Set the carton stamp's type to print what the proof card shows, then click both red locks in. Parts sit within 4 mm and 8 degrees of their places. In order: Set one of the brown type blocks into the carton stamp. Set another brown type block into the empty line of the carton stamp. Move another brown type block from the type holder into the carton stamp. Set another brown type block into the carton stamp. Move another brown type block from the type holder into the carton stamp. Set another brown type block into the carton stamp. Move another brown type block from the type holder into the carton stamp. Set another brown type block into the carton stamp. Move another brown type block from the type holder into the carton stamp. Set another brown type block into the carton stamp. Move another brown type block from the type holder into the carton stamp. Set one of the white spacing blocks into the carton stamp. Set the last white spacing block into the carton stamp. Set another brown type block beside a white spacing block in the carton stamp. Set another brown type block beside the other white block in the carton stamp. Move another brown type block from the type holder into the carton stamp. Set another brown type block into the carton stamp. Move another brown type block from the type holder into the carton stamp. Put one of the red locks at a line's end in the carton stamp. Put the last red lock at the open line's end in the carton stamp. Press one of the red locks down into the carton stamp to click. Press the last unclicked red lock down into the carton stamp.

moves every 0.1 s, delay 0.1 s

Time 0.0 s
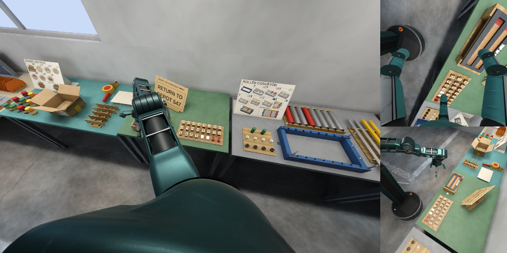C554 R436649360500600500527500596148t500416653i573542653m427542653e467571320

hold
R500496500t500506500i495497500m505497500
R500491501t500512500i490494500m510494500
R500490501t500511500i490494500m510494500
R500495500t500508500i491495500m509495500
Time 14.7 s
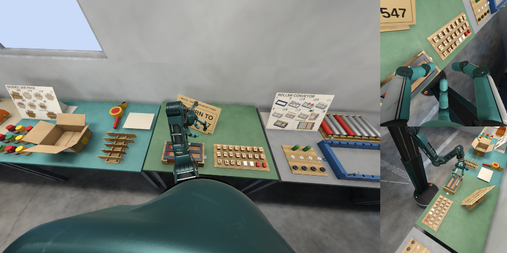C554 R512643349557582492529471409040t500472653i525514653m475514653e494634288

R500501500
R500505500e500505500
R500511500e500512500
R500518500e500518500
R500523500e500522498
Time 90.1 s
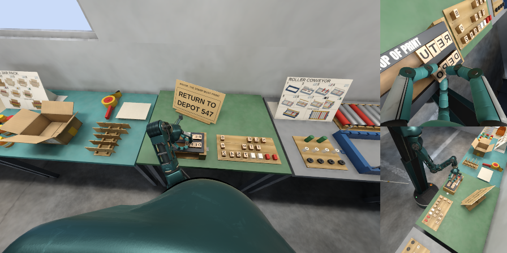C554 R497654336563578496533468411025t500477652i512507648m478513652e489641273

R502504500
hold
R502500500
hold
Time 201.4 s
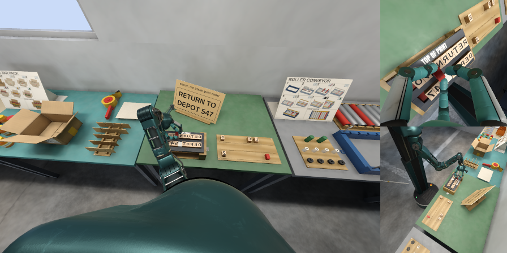C554 R479648348555583496535472411024t500477652i511506648m479512652e481632286

R458504507
R477511504
R492513501
R499508500
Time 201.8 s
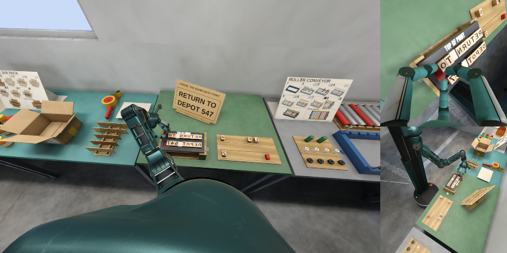C554 R465651351555583496535472411024t500477652i511506648m479512652e472627289

hold
hold
hold
R501501500
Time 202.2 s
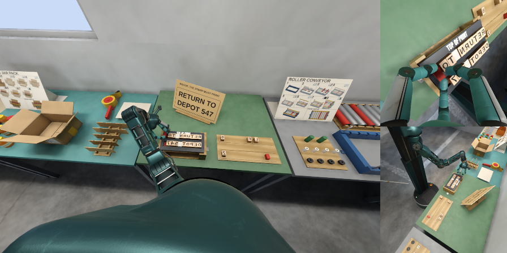C554 R464652351555584496536472411024t500477652i511506648m479512652e472628288

R503502500501499501500
R505502500
R505502500
R503502500
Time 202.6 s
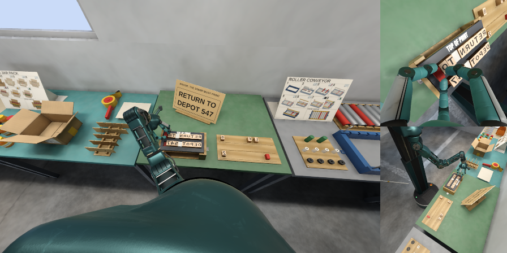C554 R465653351554584497537474411024t500477652i511506648m479512652e473629287

R501504500
R500505500
R501506500
R501505500
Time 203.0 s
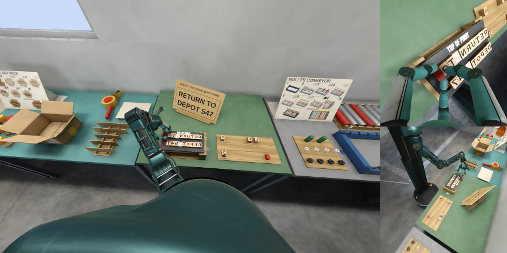C554 R466655351554584497537473411024t500477652i511506648m479512652e474629287

hold
hold
hold
Rt500504499m506497498
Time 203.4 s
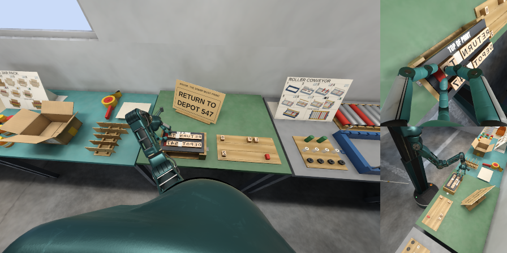C554 R466656351554584497537473411023t500477652i511506648m480512651e474630286

Rt500501500m501499500
Rt500499500i501500500m499500500
Rt500499499i502501500m499501499
Rt500498499i503501500m499501499
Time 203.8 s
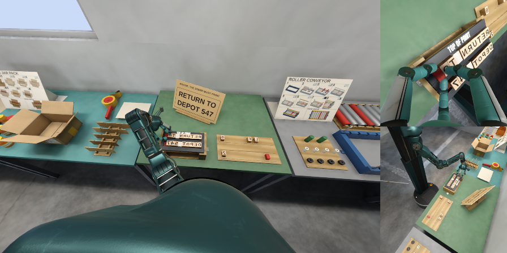C554 R466656351554584497537473411026t500475652i511507648m478513652e474630287

Rt500498500i503502501m498501500
Ri502501500
Rt500499500
Rt500499500i506504502
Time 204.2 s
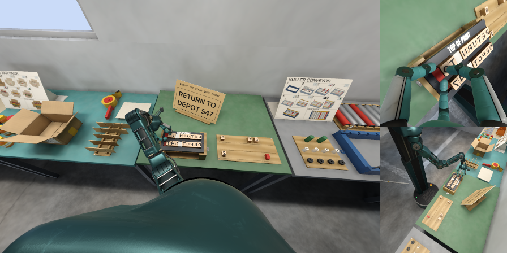C554 R466656351554584497537473411031t500473652i514508648m476514652e474630287

Ri508505503
R500496499i508505503
R500488499t500499500i505503502
R506482499
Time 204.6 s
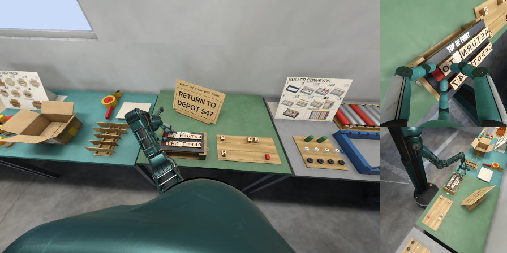C554 R466654351554584497537474411038t500472652i522513651m476514652e474630287

R523485496i502501501
R540490493
R551495491t500500501
R555498491
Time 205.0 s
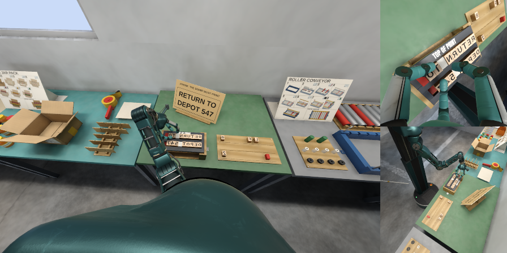C554 R478649349554584497537474411040t500472652i524514652m476514652e478631287

R555500491
R554500491
R554500491
R555500491
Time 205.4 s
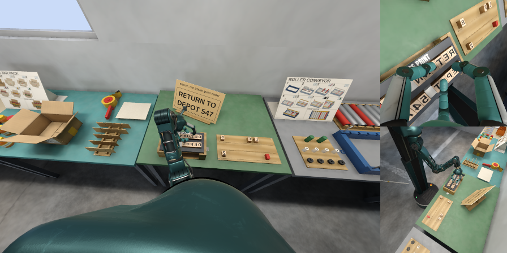C554 R501649345553584497537474411040t500472653i524514652m476514652e490637282

R555500491
R555500490
R554501491
R554504491499501499500
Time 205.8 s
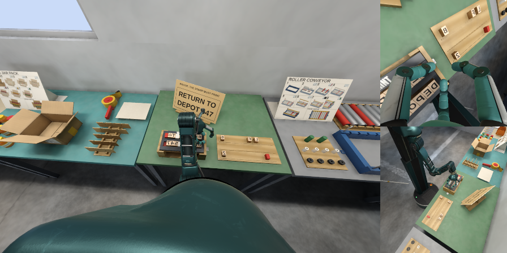C554 R524649341553584497537474411040t500472653i524514652m476514652e500640279

R554507491
R554509491
R554509491
R553510491
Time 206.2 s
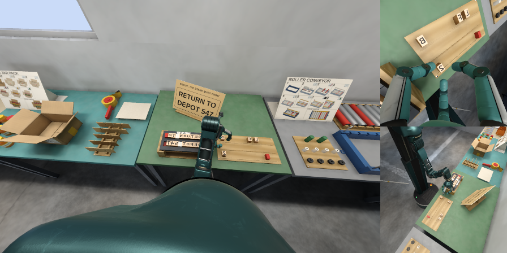C554 R547652337554584496536473411040t500472653i524514652m476514652e510641275

R553510491
R554510490
R554510491
R554510491
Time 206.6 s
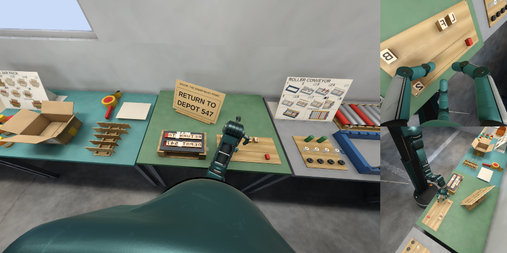C554 R570656333554584496536473411040t500472653i524514652m476514652e518641273

R554510491
R553510491
R553510491
R553510491
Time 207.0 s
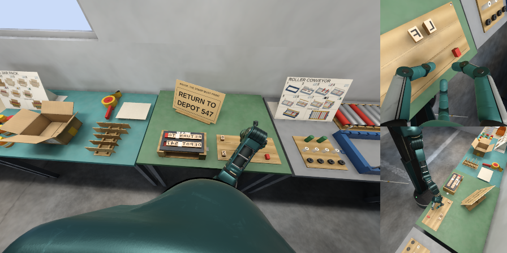C554 R593661330554584496536473411040t500472653i524514652m476514652e528638272

R551509491
R544509492
R531511495
R516511497
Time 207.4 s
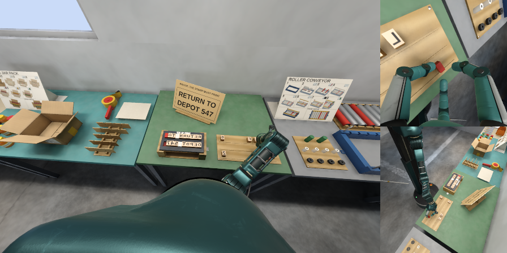C554 R613665326554584496536473411040t500472653i524514652m476514652e539634273

R506506499
hold
hold
R501504499
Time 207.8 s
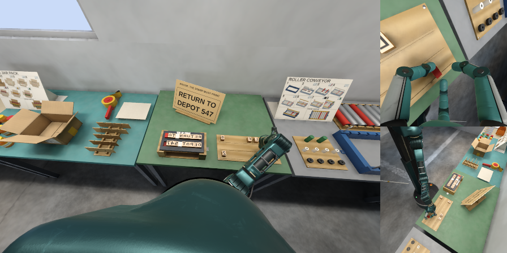C554 R616667326554584496536473411040t500472653i524514652m476514652e541633273

R502509498
R502511497
R501511499
R500509500
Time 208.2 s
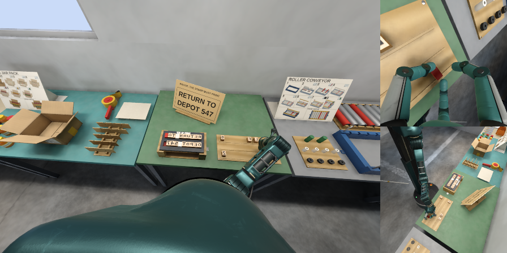C554 R616670325554584496536473411040t500472653i524514652m476514652e541633272

R500505500
hold
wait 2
Rt500506499i496498500m503498500
hold
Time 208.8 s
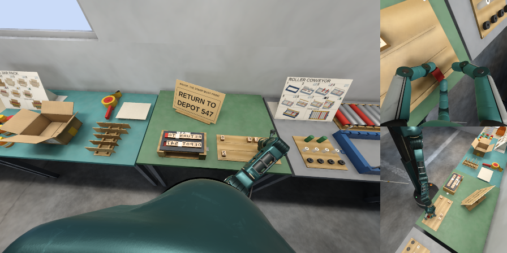C554 R616672325554584496536473411040t500472653i524514652m476514652e540633272

Rt500505500m503498501
Rt500501500m502499500
Rt500504498i496497498m506497497
Rt500507496i492495496m510494495
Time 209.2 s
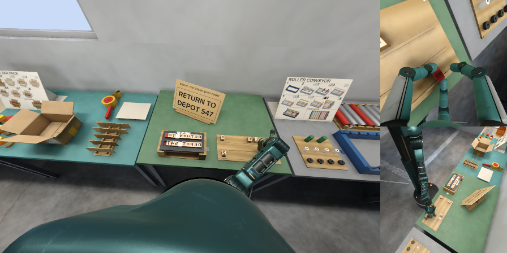C554 R616672325554584496536473411033t500476653i521512652m477513653e540633272

Rt500508496i491495496m510494495
Rt500509497m510494496
hold
hold
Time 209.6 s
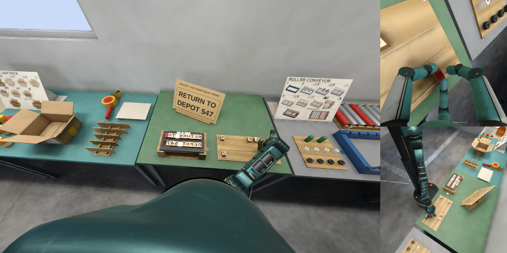C554 R616672325554584496536473411025t500477652i512507648m478512652e540633272

R500495500
R500486500
R491478501
R476475502
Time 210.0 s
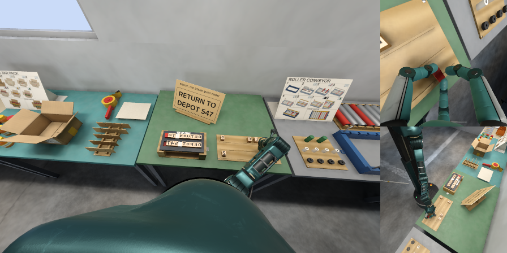C554 R616670325554584496536473411024t500477652i511507648m478513652e541633272

R460479504
R450484504
R445489505
R443490505
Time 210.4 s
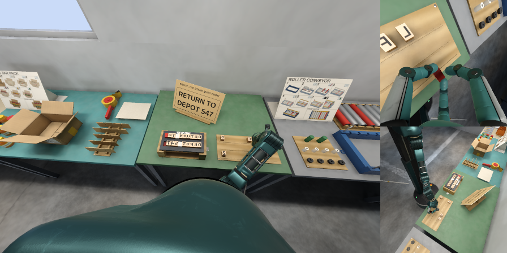C554 R602661326554584496536473411024t500477652i511507648m478513652e533637272

R443490505
R444490504
R444490505
R444490505
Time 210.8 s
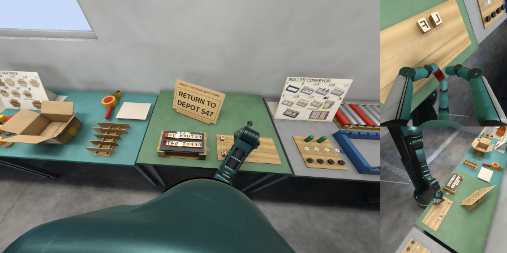C554 R578657328554584496536473411024t500477652i511507648m478513652e522641270

R444490505
R443490505
R443490505
R444490505
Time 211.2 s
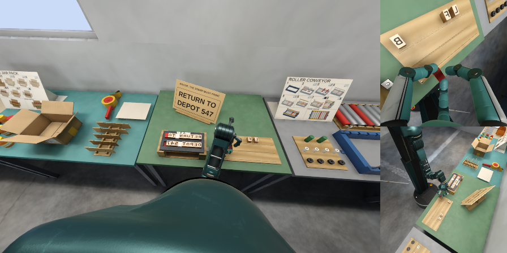C554 R554652330554584496536473411024t500477652i511507648m478513652e512643270

R444491505
R444493505
R444496505
R443498505500500500500
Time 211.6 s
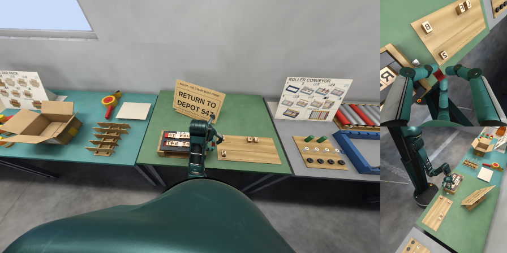C554 R530648332554584496536473411024t500477652i511507648m478513652e504642272

R443499505
R443499505
R443500505
R443500505
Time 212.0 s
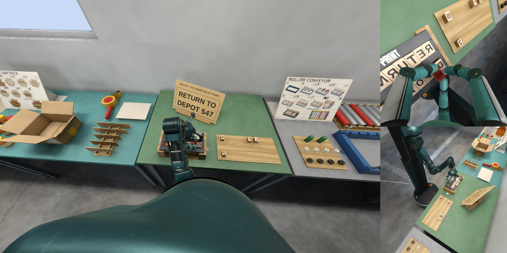C554 R506648334555584496536473411024t500477652i511507648m478513652e494641275

R443500505m511495495
R443500505
R444500505
R446500505
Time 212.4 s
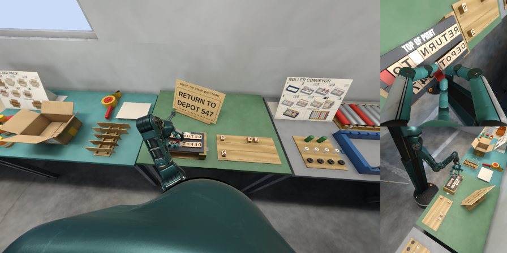C554 R481648336555583496536472411024t500477652i511507648m478512652e482637279

R458504504
R477512502
R492514501
R499508500t500508497m511495496
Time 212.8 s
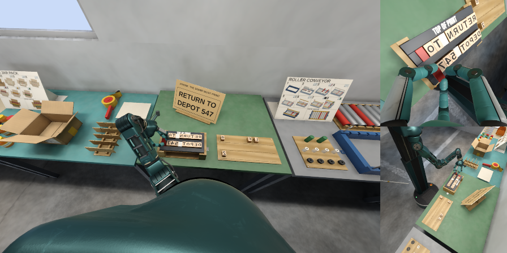C554 R464650338555583496535472411024t500477652i511507648m478512652e473633281

hold
hold
R501500500500499501500
R503501500499499502500
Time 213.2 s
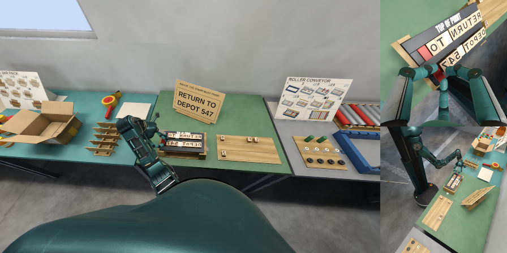C554 R463652338555584496536473411024t500477652i511507648m478513652e473633280

R505502501499498502500
R506503500
R504503500500500501500
R502503500m511495496
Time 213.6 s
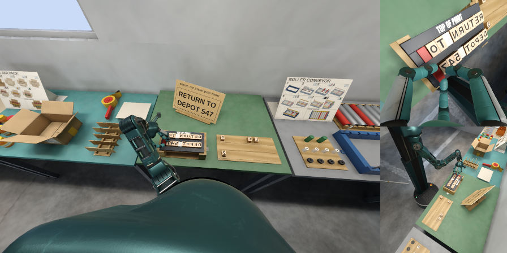C554 R465653338553585497538473412024t500477652i511507648m478513652e475634280

R501504500500500500500m511495496
R500505500m511495496
R500505500m511495495
R500504500m511495495
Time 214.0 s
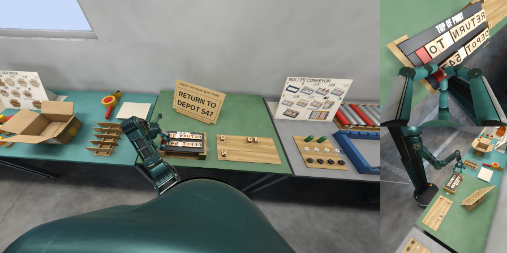C554 R465655338552585496538473412024t500477652i511507648m478513652e476635279

Rm511495495
Rm511495496
Rm511495496
Rt500507498m510496497
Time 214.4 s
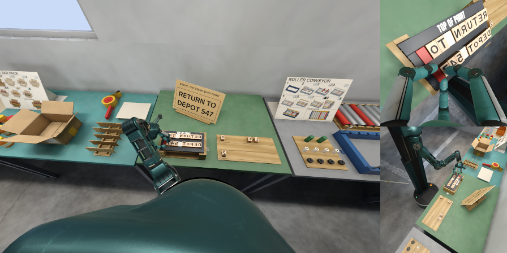C554 R465656338552585497538473412024t500477652i511507648m478512652e476635279

Rt500503499m504498499
Rt500499500m500500499
Ri501501500m499500499
Rt500498499i502501500m499501499
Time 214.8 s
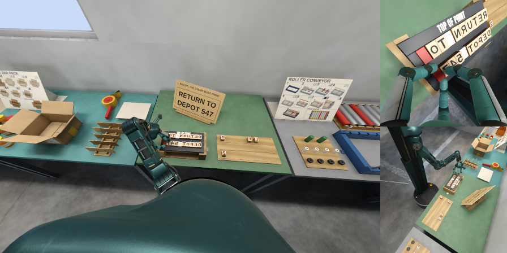C554 R465656338552585497538473412025t500476652i511507648m477513652e476635279

Rt500498500i503502500m499501500
Rt500497500m498501500
hold
Rm499500500
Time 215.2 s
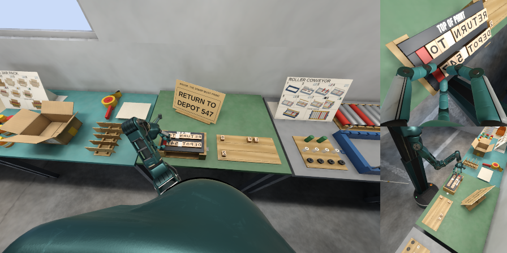C554 R465656338552585497538473412030t500474652i514508648m476514652e476635279

R500499499t500498500m501499500
Rm502499500
R500495500i504502501
R500491500i507504503
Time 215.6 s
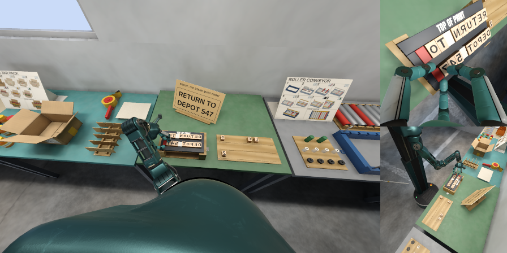C554 R465655338552585496538473412032t500472652i515508648m476514652e476635279

R500490500i508504504m499500501
R500492500i506504503
R500495500
Rt500500501i502501501
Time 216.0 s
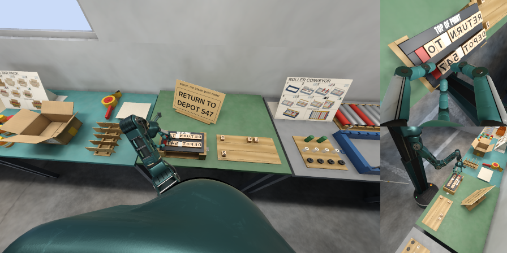C554 R465652338552585497538473412039t500472652i523513652m475514652e475634280

Ri502501501
hold
Rt500502500i499499500m501499500
Rt500508500i493496500m506496500
Rt500513500i489494500m510494500
R499501500t500509500i493496500m508495500
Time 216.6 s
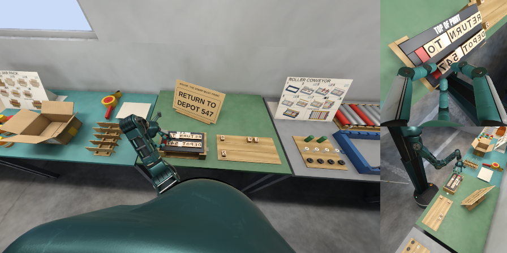C554 R465651338552585497538473412031t500477653i521512653m479512653e475634280

R497501500t500505498i494497498m506497498
R497501500t500502500i498499500m501499500
R497501500t500501499i498499499m501499499
R498502500t500504499i495497498m505497498
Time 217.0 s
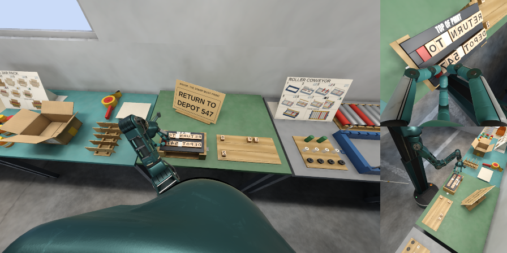C554 R464652338552585496538473412016t500484652i514508652m485509652e475634280

R498501500t500501500i499500500m500500501
R499501500i499500500m500500501
R500502500t500503499i496498498m504498498
R500503500t500499500i501500501m501500500
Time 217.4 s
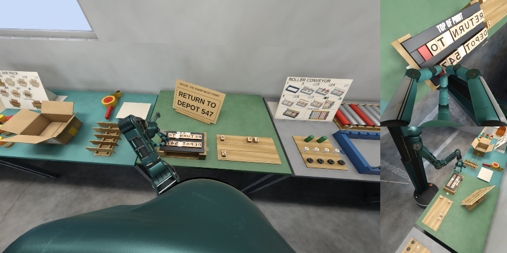C554 R464652338552585497538473412012t500486652i512507652m486508652e474634280

R500504500
R500506500t500498501
R500508500
R500509499t500499501
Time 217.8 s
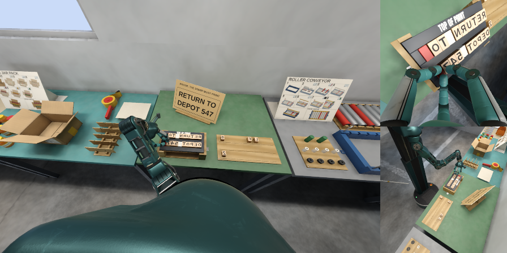C554 R464654338552585497538473412011t500487651i512507652m488507652e475634280

R501511499
Rt500496502m498501502
Rt500495503m497502502
R501506498t500494504m496502503
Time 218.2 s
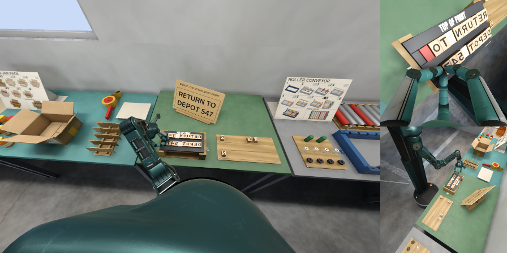C554 R463655339552585498538474411008t500489650i513507652m489506651e475634280

R501501498t500493504
R501495499t500492504
R501491499t500492503m496502502
R501491500m499501500
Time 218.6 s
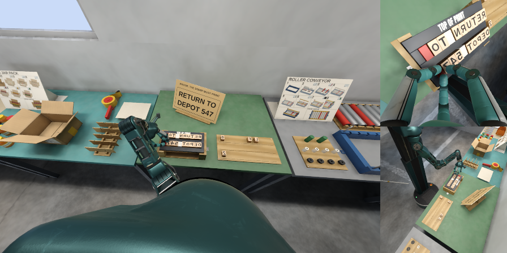C554 R464653338552585497538473412015t500483654i513507652m486508653e475634279

Rt500502499m501500499
Rt500504498
hold
R500500501
R500500511t500501500
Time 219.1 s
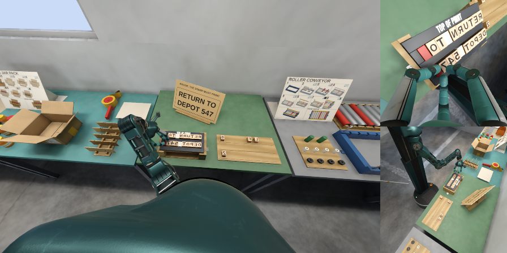C554 R464652338552585496538473412014t500484653i513507652m487508653e474633280

R501500524
R503500531
R503502529
R502505519
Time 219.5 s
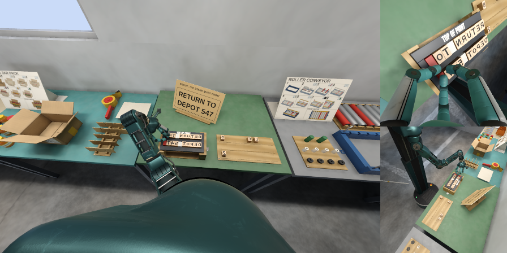C554 R464652346553585496538473412013t500485653i513507652m487508653e473630285

R500507507
R500508501
R500509499
R500510499
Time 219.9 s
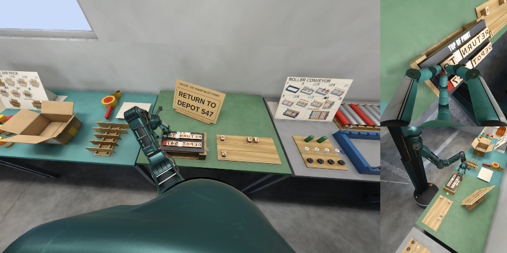C554 R465654351553585497538473412012t500486652i513507652m487508652e474629288

R500512499
Rt500497501
Rt500495502m498501502
R501506498t500494503m497502502
